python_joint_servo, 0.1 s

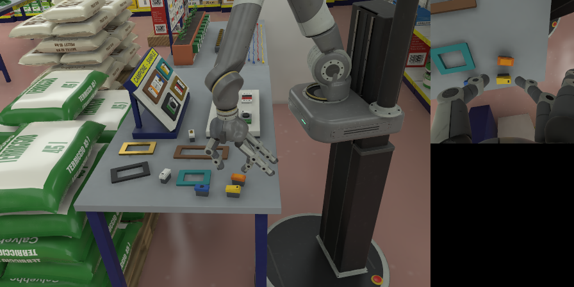R joints 12 20 37 132 -30 41 -124, 412 146 96, -4 1 -100, -89 46 4, 54, tips 0 -40 175, 30 124 157, 0 38 178, -30 125 157. Torso joints 821. Base. Camera 567 1040 773, -10 -83 -55, -98 16 -7
arm.servo_j([0.216, 0.356, 0.652, 2.297, -0.521, 0.713, -2.163])
arm.gripper.move(0.054)
arm.move_thumb(0.000, -0.040, 0.175)
arm.move_index(0.030, 0.124, 0.157)
arm.move_middle(0.000, 0.038, 0.178)
arm.move_ring(-0.030, 0.125, 0.157)
torso.move(0.821)
base.move(0.000, 0.000, 0.000)

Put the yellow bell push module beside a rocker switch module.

arm.servo_j([0.145, 0.429, 0.643, 2.252, -0.579, 0.703, -2.148])
arm.gripper.move(0.055)
arm.move_middle(0.000, 0.039, 0.178)
arm.move_ring(-0.030, 0.124, 0.158)
